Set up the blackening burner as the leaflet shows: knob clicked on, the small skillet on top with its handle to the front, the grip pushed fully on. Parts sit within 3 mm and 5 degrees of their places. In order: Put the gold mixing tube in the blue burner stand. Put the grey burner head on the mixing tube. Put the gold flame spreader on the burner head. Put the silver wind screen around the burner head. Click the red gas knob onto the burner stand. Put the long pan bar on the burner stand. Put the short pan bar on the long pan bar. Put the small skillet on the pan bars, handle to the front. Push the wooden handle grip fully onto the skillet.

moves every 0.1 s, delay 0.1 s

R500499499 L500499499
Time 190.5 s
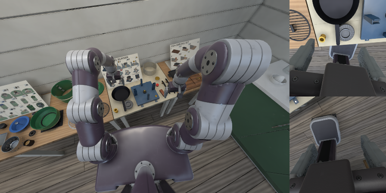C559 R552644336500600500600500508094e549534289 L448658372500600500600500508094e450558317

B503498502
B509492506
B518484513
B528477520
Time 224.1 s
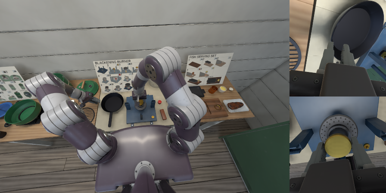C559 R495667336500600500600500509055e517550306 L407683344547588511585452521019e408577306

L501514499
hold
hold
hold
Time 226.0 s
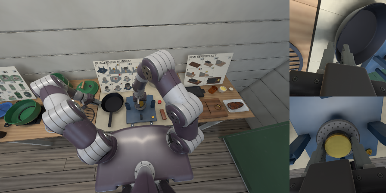C559 R495674337500600500600500508055e515555309 L407687344546588511586453521019e407579307

R500500499500500501513
hold
R501499499
hold
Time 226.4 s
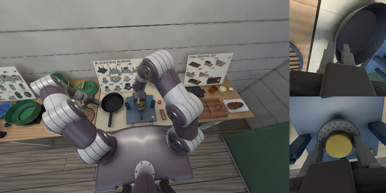C559 R495674337499600500600501508068e515555309 L407687344546588511586453521019e407579307

R502492499
R502480499
R505471504500503500500
R511471512500509499500
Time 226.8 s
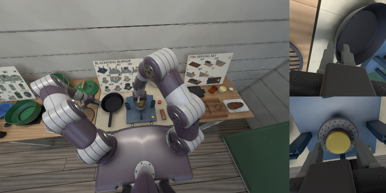C559 R496667338499600501600501507068e518550306 L407687344546588511586453521019e407579307

R520480522499515499500
R528492532499518500500
R533502539500519500460
R536506542501520499460
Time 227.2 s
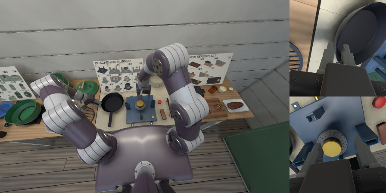C559 R506663350499600500599501483063e525550311 L407687344546588511586453521019e407579307

R536506542501520499463
R537506542500520500500
R536506542501519500500
R537506543501519499500
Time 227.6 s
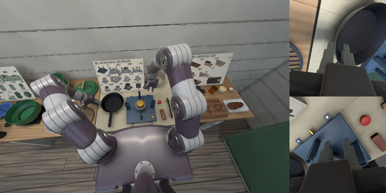C559 R521666367499600499590501457026e533556321 L407687344546588511586453521019e407579307

R536506543501520499500
R536506543501520499500
R536507542501519499500
R537507542501519499500
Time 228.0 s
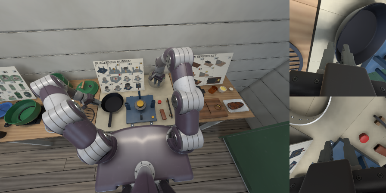C559 R535669384500600499575500433026e540566331 L407687344546588511586453521019e407579307

R534509539501518500500
R528513532501516500500
R519517522501511499500
R510521512501505499500
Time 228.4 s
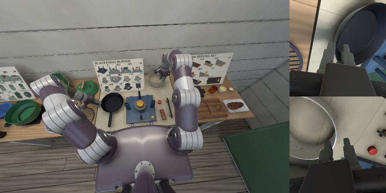C559 R547674397500600499558499419026e546579338 L406687344546588511586453521019e407579307

R504518504
hold
R501501500
hold
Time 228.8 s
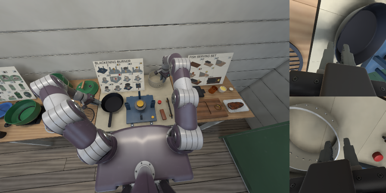C559 R548678399500600500557500418026e547583340 L407687344546588511586453521019e407579307

hold
R501508499
R501517499
R501523498
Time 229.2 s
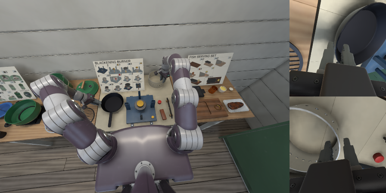C559 R548682399500600500558499418026e547586341 L407687344546588511586453521019e407579307

R501523498501501501500
R502521498
R502515499
R501508499
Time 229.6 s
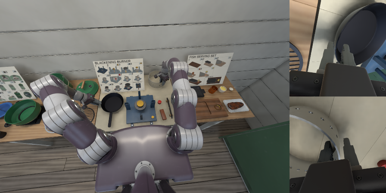C559 R548691398500600500557500418026e547591342 L406687344546588511586453521019e407579307

hold
hold
R500499499500500500474
hold
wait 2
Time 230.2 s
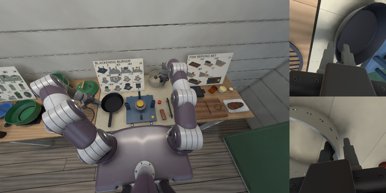C559 R548691399500600500557500418026e547592342 L406687344546588511586453521019e407579307

hold
hold
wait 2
R501486499
R501473499500499500500
